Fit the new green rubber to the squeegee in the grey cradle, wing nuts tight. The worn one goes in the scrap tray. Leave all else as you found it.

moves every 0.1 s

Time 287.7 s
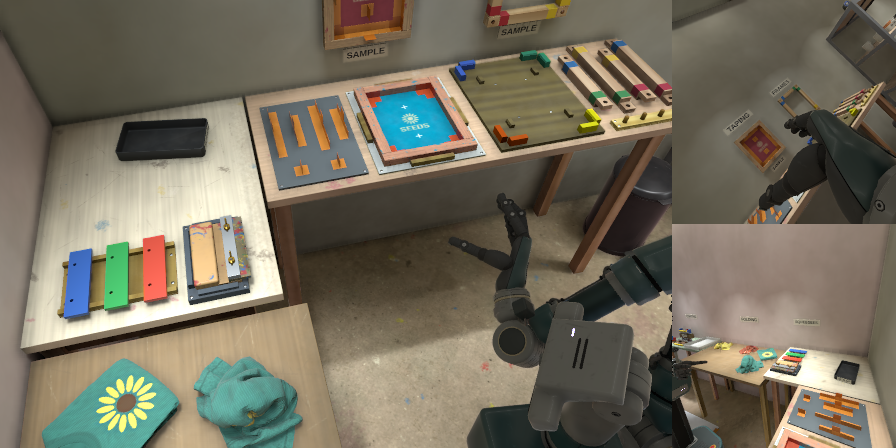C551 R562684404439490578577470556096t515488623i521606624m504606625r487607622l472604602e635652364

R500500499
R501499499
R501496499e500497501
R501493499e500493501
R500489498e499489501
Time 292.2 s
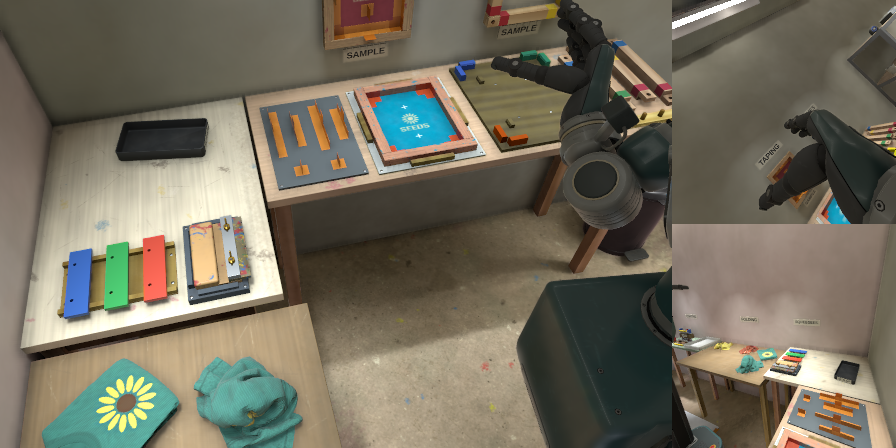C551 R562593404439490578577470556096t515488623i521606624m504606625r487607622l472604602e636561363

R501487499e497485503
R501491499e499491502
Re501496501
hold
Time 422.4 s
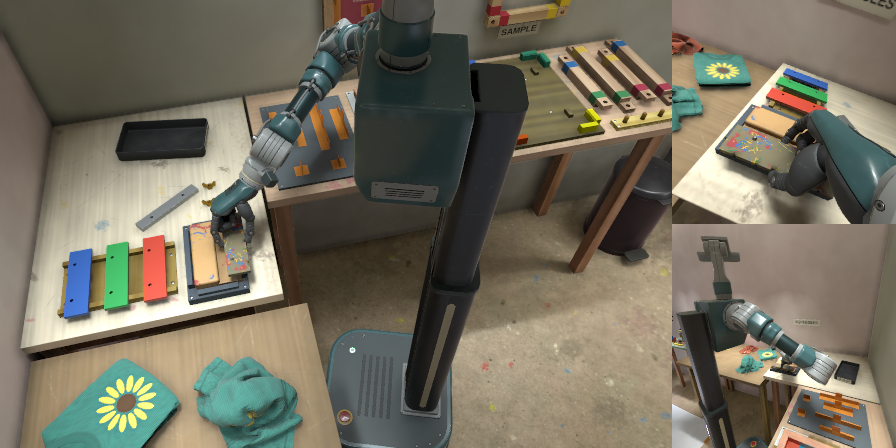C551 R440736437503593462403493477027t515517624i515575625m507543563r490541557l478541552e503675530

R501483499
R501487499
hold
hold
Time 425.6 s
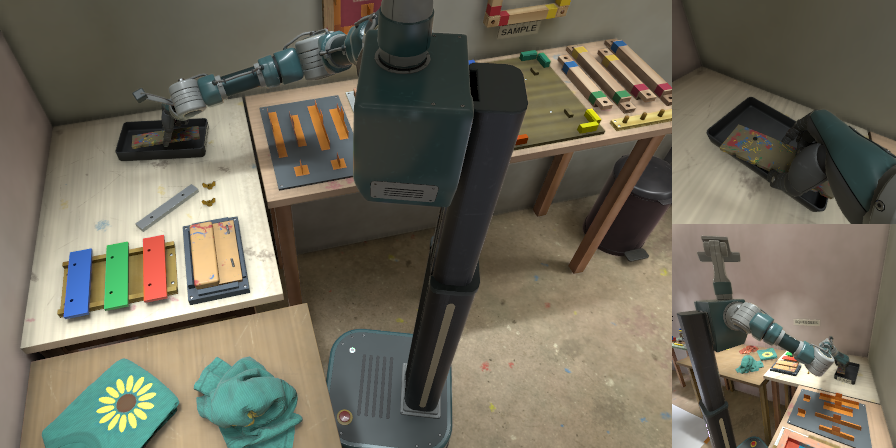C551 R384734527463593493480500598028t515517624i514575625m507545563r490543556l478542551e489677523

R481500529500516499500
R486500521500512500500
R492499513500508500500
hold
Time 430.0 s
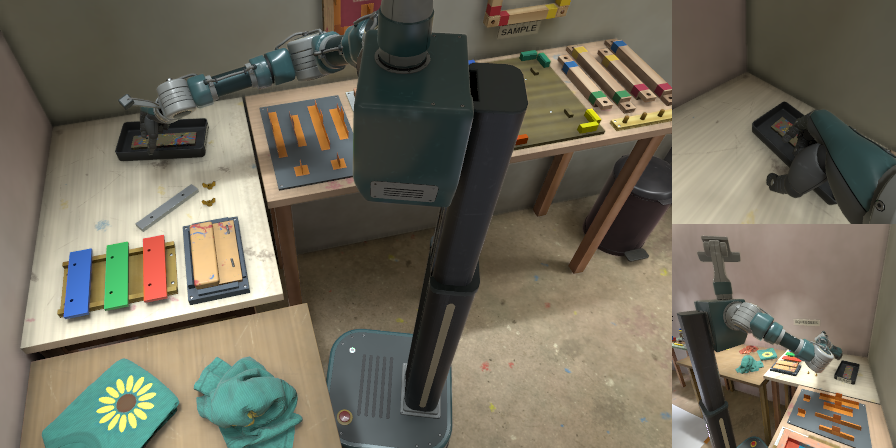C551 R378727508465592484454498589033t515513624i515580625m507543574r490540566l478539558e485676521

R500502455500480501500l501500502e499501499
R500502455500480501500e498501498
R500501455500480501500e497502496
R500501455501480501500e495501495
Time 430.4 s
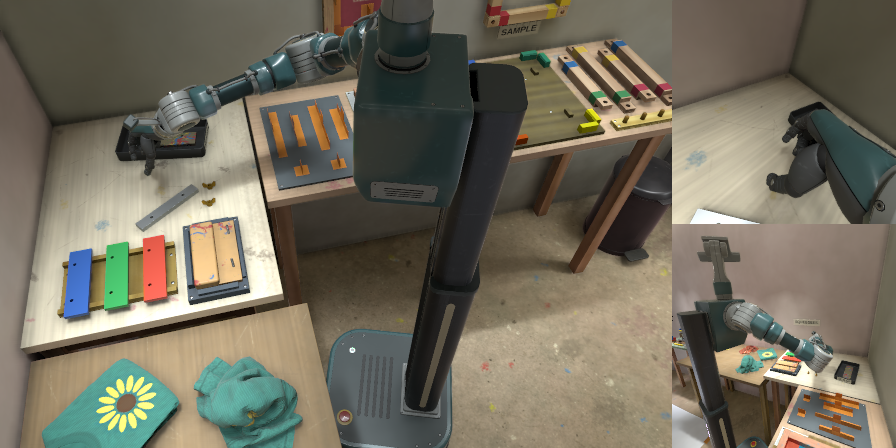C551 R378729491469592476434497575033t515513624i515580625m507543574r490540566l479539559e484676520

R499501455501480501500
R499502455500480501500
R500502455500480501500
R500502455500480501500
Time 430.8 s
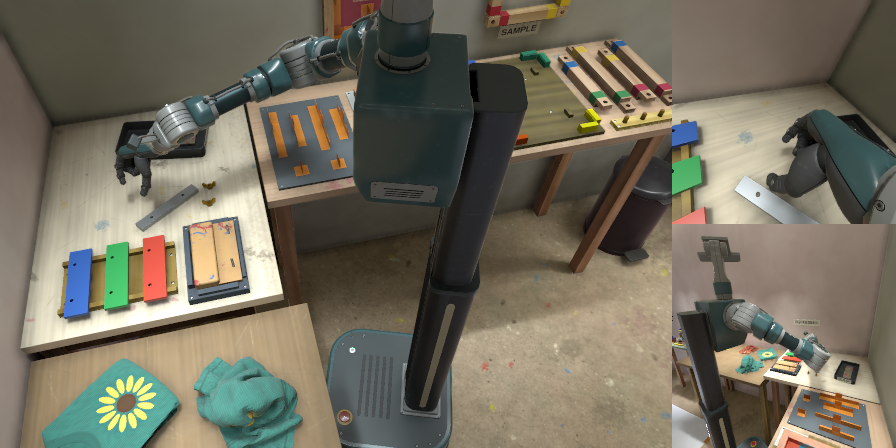C551 R377730471477592469414496550033t515513624i515580625m507543574r490540566l479539559e481677517

R500502454500480501500e487498490
R499502455501480501500e485496490
R499501455501480501500e484496488
R500502455500480501500e483497486
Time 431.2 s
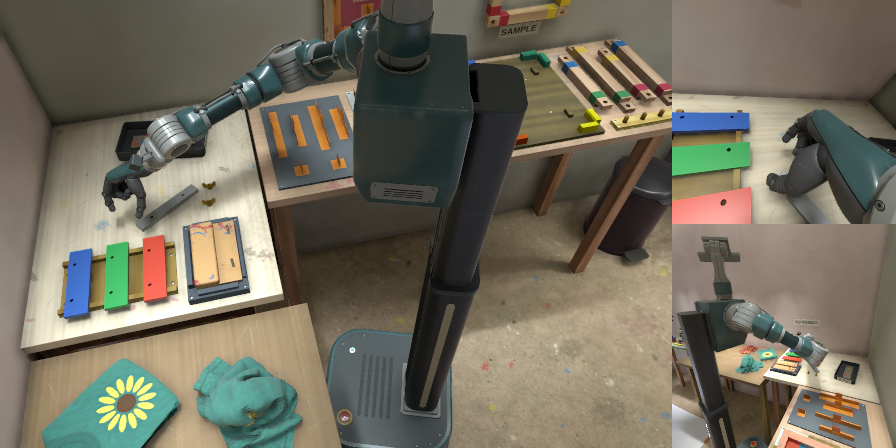C551 R376731453486592464403495524033t515513624i515580625m507543574r490540566l479539559e476676512

R500502454500480501500e482495484
R500502454501480501500
R499501454501480501500
R499502455500481501500
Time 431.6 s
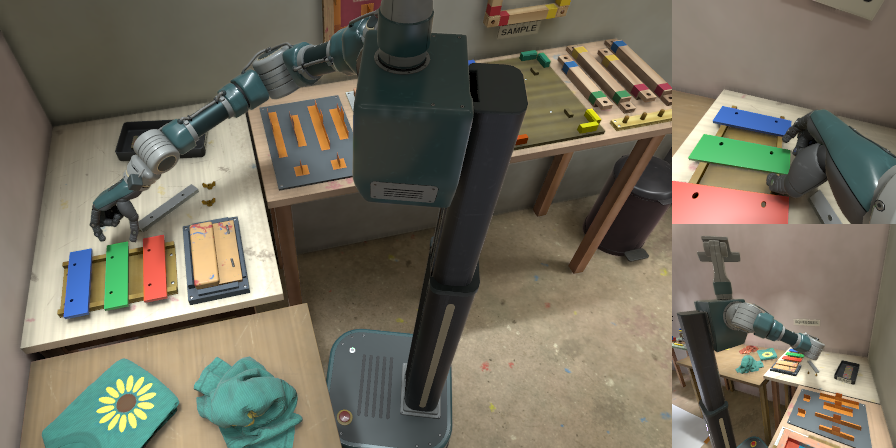C551 R376732434496593462400494496033t515513624i515580625m507543574r490540566l479539559e468674505

R499501457500482501500
R501501465500485501500
R501500475500489501500
R501500487500494500500
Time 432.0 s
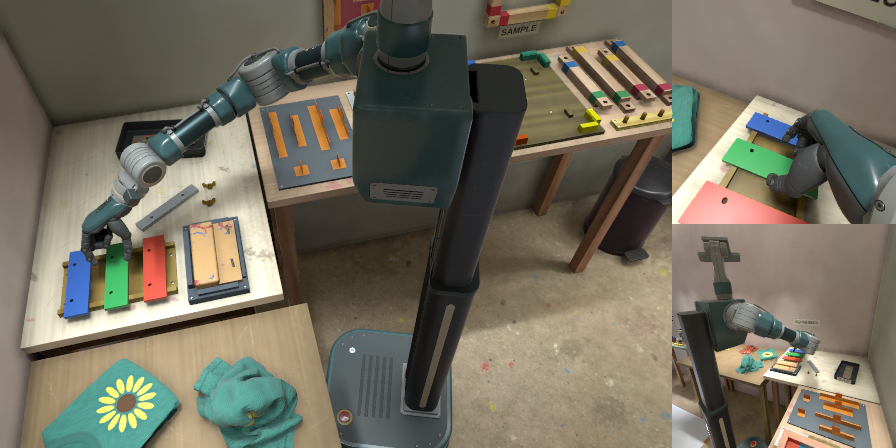C551 R376733422502593462403493477033t515513624i515580625m507543574r490540566l479539559e462672497

hold
hold
hold
R502500499
R502501499t500497500i500503500
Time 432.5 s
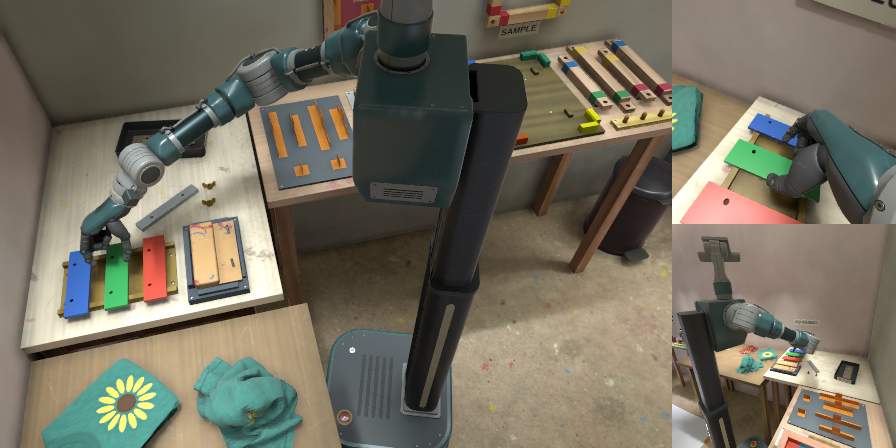C551 R376733421503592462403493476033t515513624i515580625m507543574r490540566l479539559e461672496

R501509500t500496500i500504500
R500518500i500504500
R501522500501501500500
R501520499e499505492
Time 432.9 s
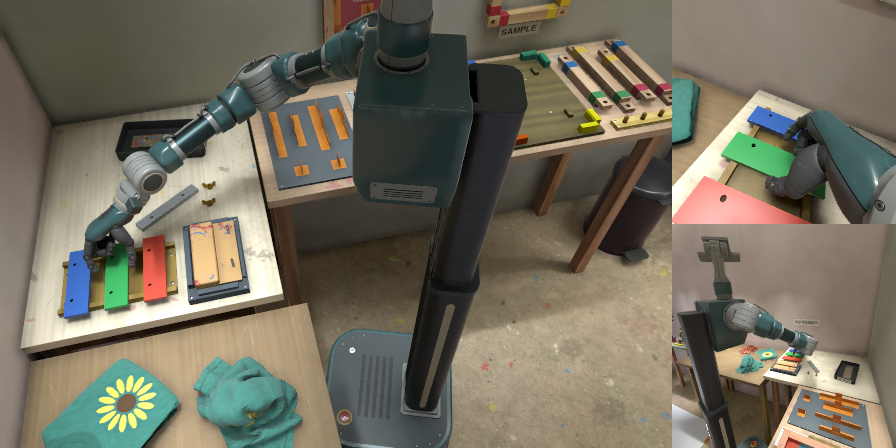C551 R375739422503593462403493476039t515510624i515584625m507543574r490540566l479539559e461674494

R501519499
R501516499
R502510500
R502503499
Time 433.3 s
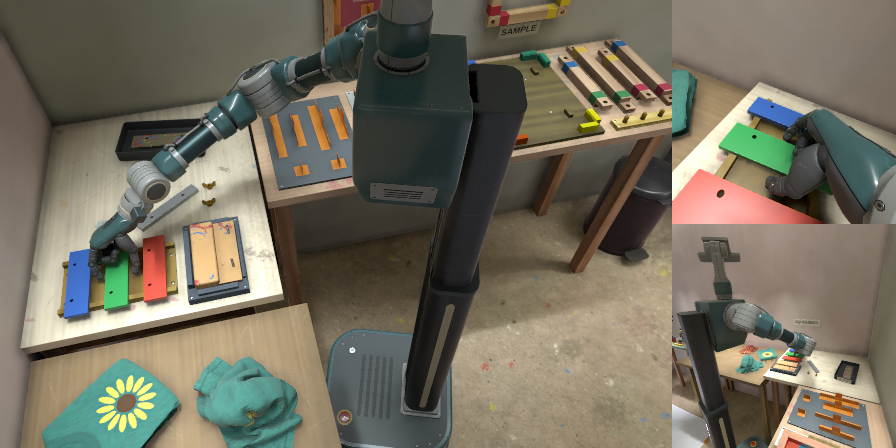C551 R375745422503593463403493477039t515510624i515584625m507543574r490540566l479539559e461676492

R501500499
hold
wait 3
R502498498
hold
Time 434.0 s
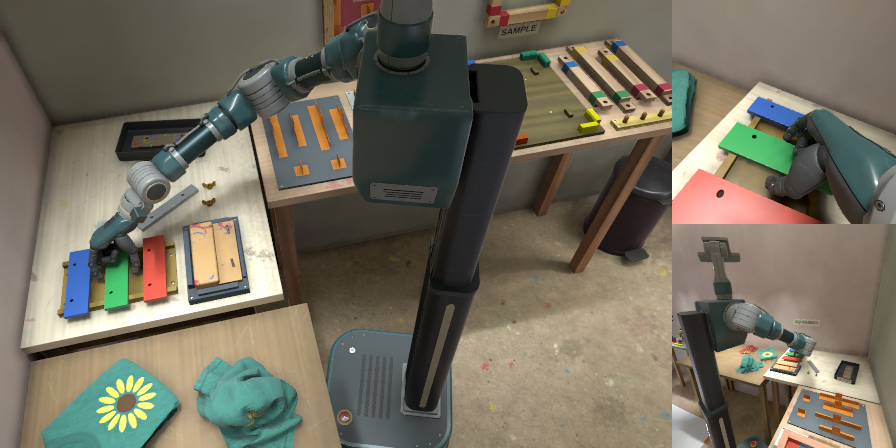C551 R375745422502593463403493477039t515510624i515584625m507543574r490540566l479539559e461676492

hold
hold
Rt500506500i500495500
hold
Ri500495500
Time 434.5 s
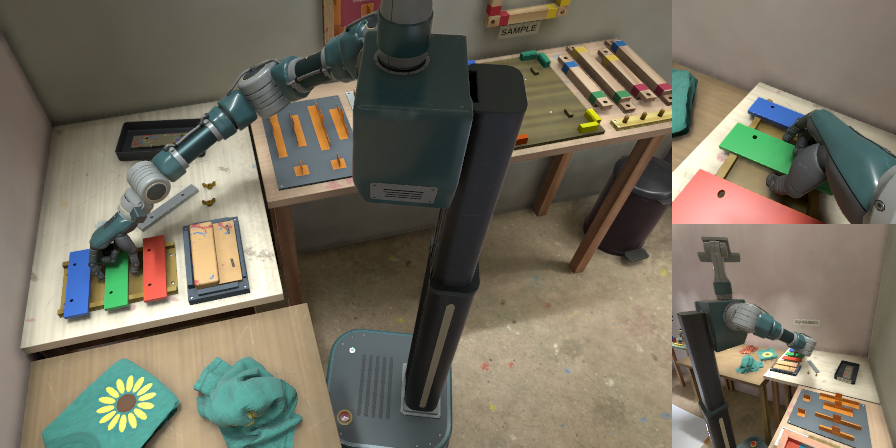C551 R375745422502593463403493477033t515513624i515581625m507543574r490540566l479539559e461676492

Rt500504500i500495500
Rt500503500i500495500
Rt500503500i500495500
hold
Rt501509499i501491499m500500498r500500498l500500498
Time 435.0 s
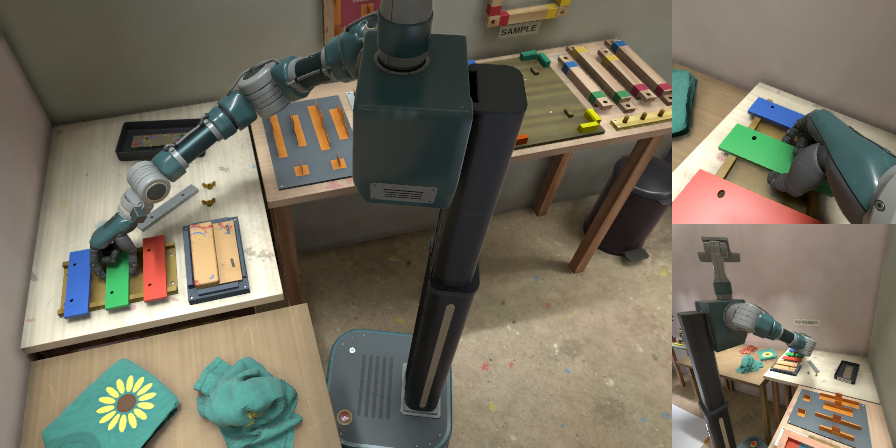C551 R375745422502593463403493477029t515516625i515577626m507543574r490540566l479539559e461676492

Rt501516497i502485497m500500497r500500497
Rt501517497i502483497m500500497l501500497
Rt501519496i502482496m500500497r500500497
Rm500500497r500500497l501501498
Rm500500497l500500498
Rt501518497m500500497r500500497l500500498
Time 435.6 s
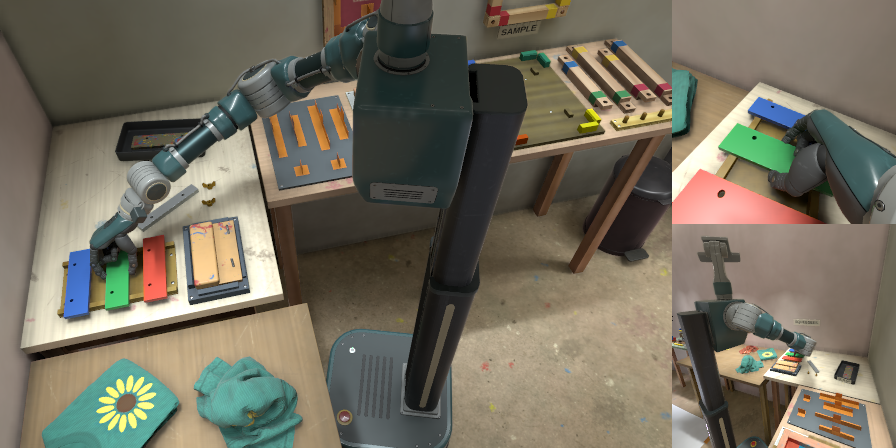C551 R376745422502593463403493477027t515518624i515575625m507543569r490540562l479540555e461676492

hold
R501494499m500500497r500501497l500501498
R501485499
R503476499
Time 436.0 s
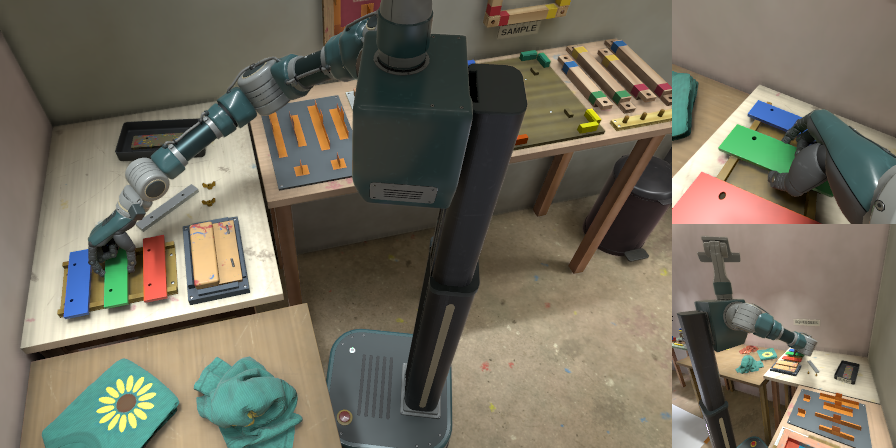C551 R375742422502593463403493477027t515517624i515575625m507543565r490541558l479540553e461675493

R506471500m500501498r500501498l500501498
R513473502
R521479504
R533488507m500501499r499501499l500501500
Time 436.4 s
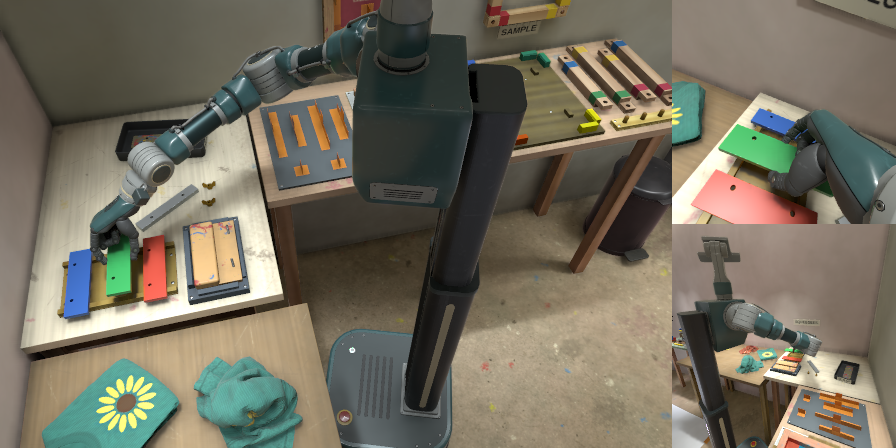C551 R381732423502593463403493477027t515517624i515575625m507544563r490542556l478541551e464673500

R542494509
R550499510e528504531
R553500511
R554500511
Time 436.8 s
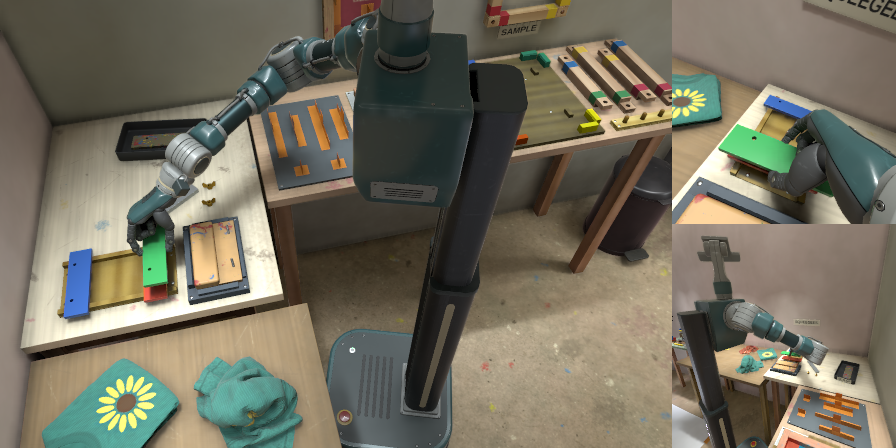C551 R399731427502593463403493477028t515517624i515575625m507545563r490542556l478542551e475675512

R553500512
R552500511
R550500511
R543500509
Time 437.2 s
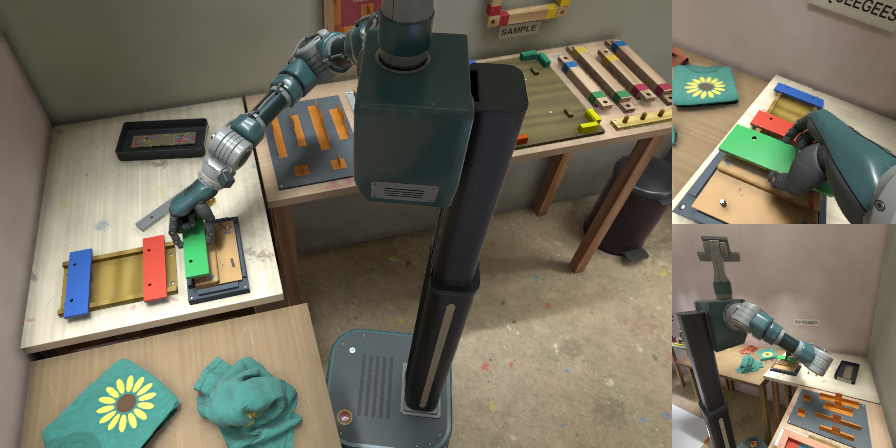C551 R422731432502593463403493477028t515517624i515575625m507545563r490542556l478542551e490677522

R532500506e520496515
R520500502
hold
R502500500
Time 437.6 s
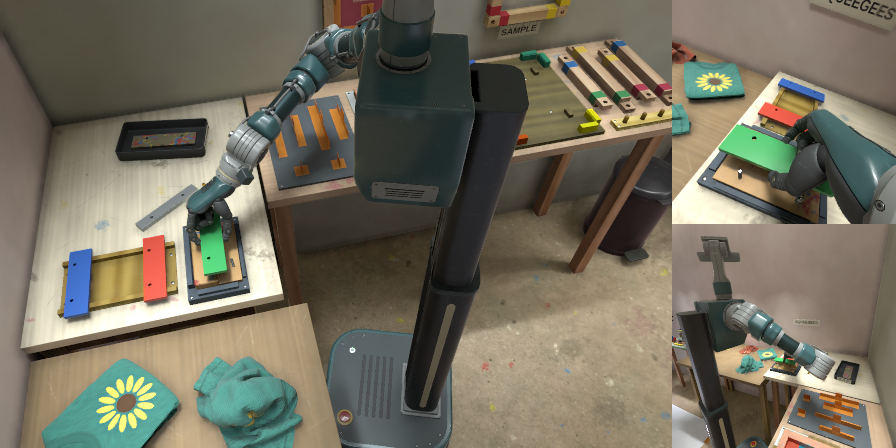C551 R429731434502593463403493477028t515517624i515575625m507545563r490542556l478542551e496676526

hold
hold
hold
R508500501
R516501503499500500500
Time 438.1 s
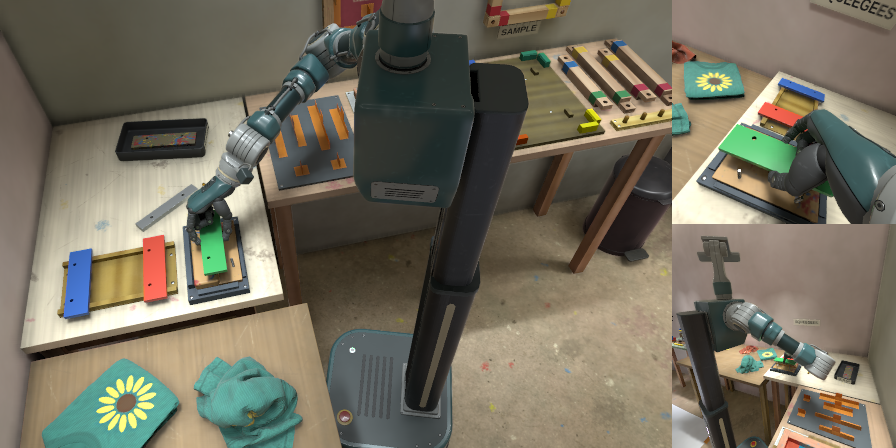C551 R429731434502593463403493477028t515517624i515575625m507545563r490542556l478542551e496676527

R524502505
R525502506
R520503505
R513503503
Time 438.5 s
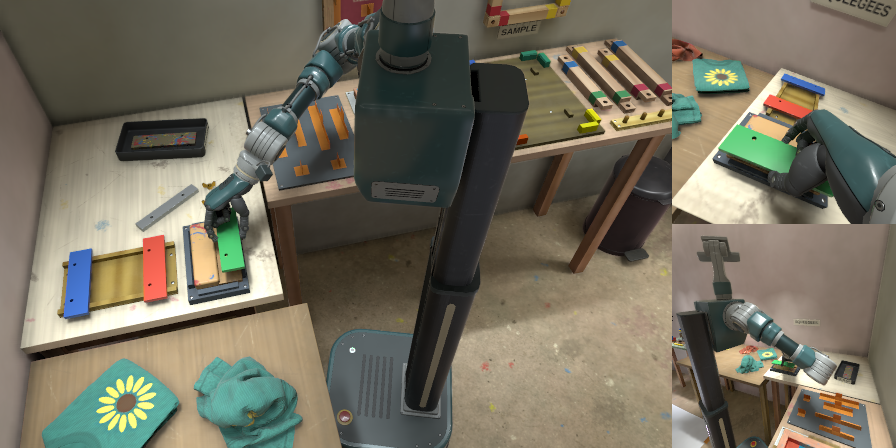C551 R438732436502592462403493477028t515517624i515575625m507545563r490542556l478542551e504676530

R506505501
R503505500
R501506499
R501506499
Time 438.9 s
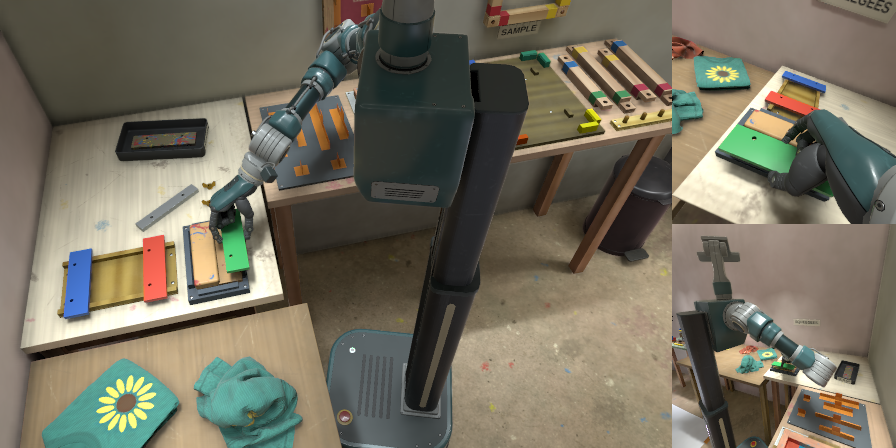C551 R440734437502592462403493477028t515517624i515575625m507545563r490542556l478542551e505676530

R501504499
hold
hold
R501503499
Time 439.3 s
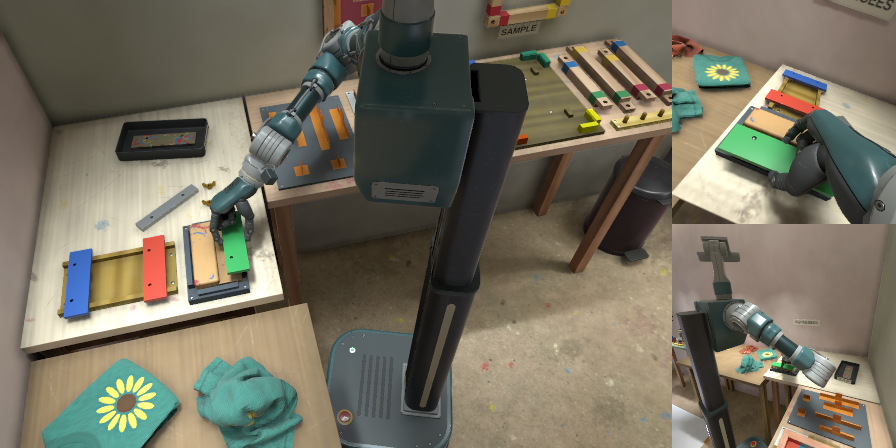C551 R440736437503592462403493477028t515517624i515575625m507545563r490542556l478542551e506677530

R501507499
R501509499
R500509499
R500509499
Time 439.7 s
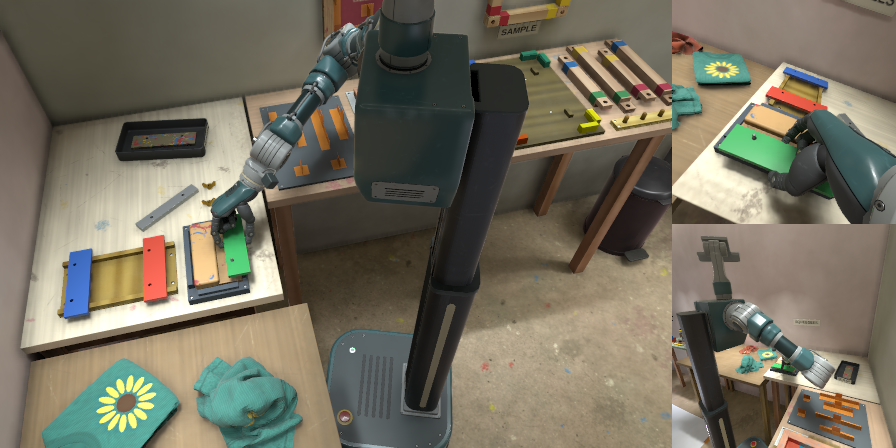C551 R440739437503592462403493477028t515517624i515575625m507545563r490542556l478542551e506678529

R501508499
R501505499
hold
hold
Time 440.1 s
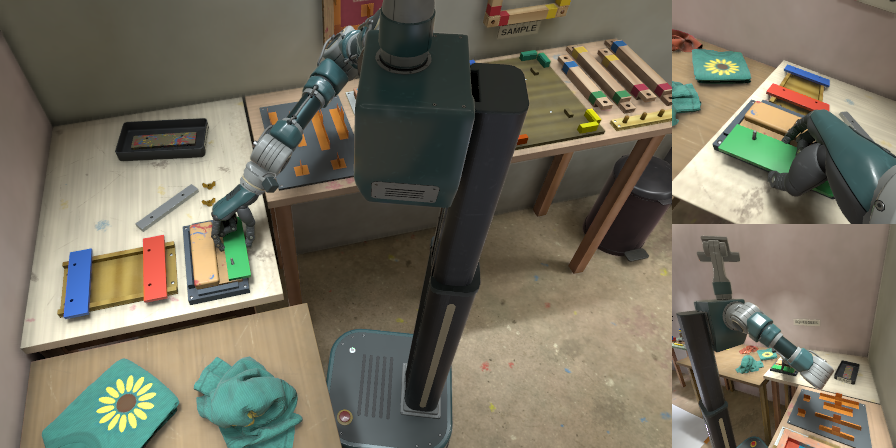C551 R440741437502592462403493477028t515517624i515575625m507545563r489542556l478542551e506679528

hold
Rt501510499i501491499
Rt501500500i500499500
Rt500499500i500501500
Rt500499500i500502500
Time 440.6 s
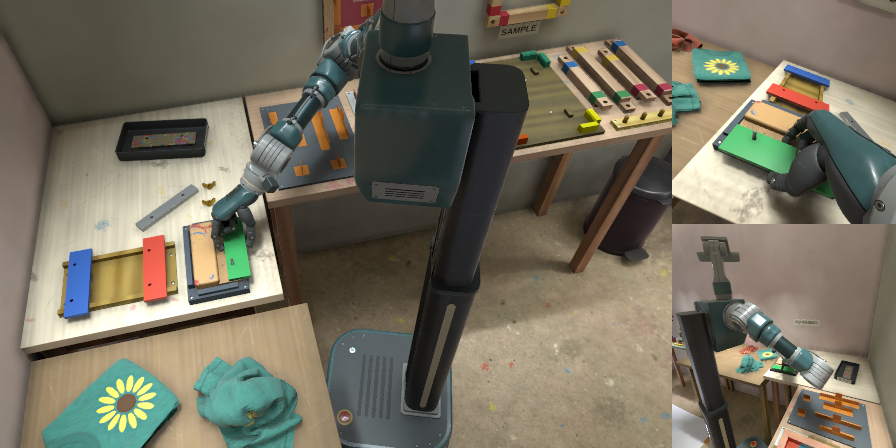C551 R440741437502592462403493477031t515515625i515577625m507545563r489542556l478542551e506679528

Rt500499500i500502500
Rt500498500i500502500
Rt500495500i500505500m500499504r500500503l501498502
Rt500496500m500499506r500499504l500499503
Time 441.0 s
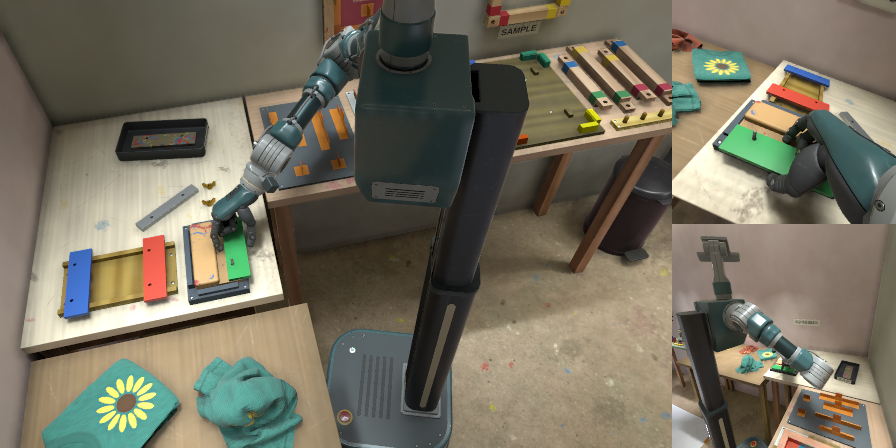C551 R440741437502592462403493477036t515512625i515581625m507544565r490542557l478541552e506679528

Rt500498500m500500506r500498507l501498505
Rm500500506r500499506l500499504
Rm500500505r500500505
Rm499499504r500501505l500500502
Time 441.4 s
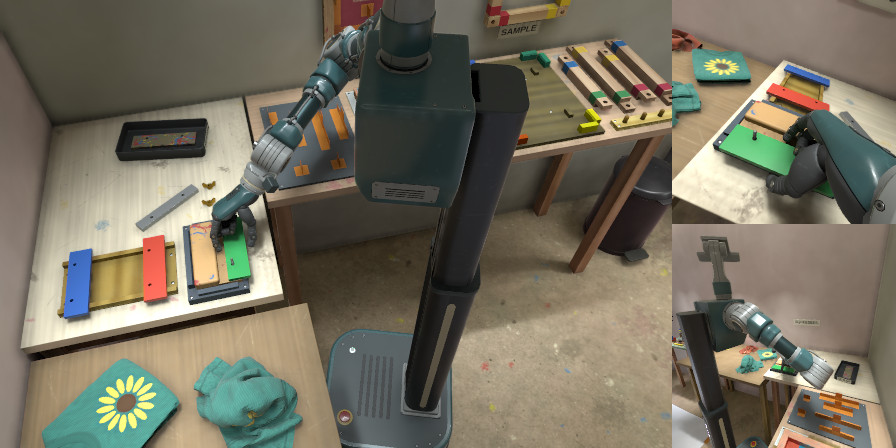C551 R440741437502592462403493477037t515511625i515583625m507544572r490540564l478540557e506679528

Rr501500505
Rm500500501r501500505l501500502
Rm500500501
R500496500r500500502
R501486500l500499501
